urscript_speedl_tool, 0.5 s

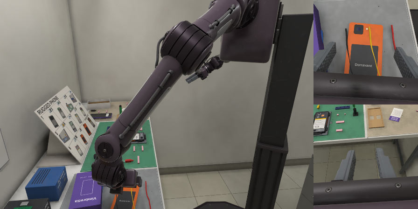R 205 300 1291, -84 53 -8, -10 -1 100, 34. L -114 492 568, 6 75 65, 100 -1 -8, 97. Base. Camera 562, 0 34 94, 100 0 0

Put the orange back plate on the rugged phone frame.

speedl(in_tool([0.000, -0.002, -0.002, 0.00, 0.00, 0.00]), a=5) # right
rq_move(176) # right
speedl(in_tool([-0.030, 0.006, 0.032, -0.01, 0.00, 0.01]), a=5) # left
rq_move(29) # left
set_base([0.000, 0.000, 0.000])
